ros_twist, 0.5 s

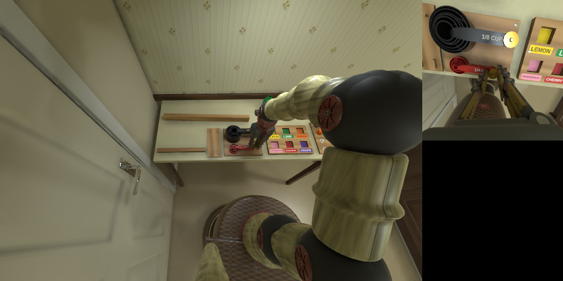R 444 14 74, 0 0 -100, 28 -96 0, 23. Camera 41 198 861, 46 4 -89, 10 -100 0

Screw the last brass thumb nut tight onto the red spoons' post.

twist: {linear: {x: -0.001, y: 0.000, z: 0.000}, angular: {x: 0.00, y: 0.00, z: 0.00}}
gripper: {position: 0.034}
